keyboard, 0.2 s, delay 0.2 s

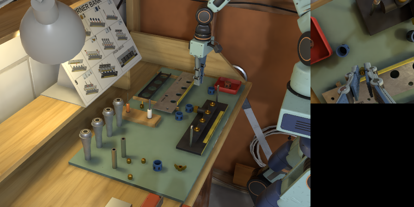R 193 756 1403, 0 100 0, -54 0 -84, 12. Base. Camera 835, 1 53 85, 100 -2 0

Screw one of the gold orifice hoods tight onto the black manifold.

> d12 r10 s47 e5 x12
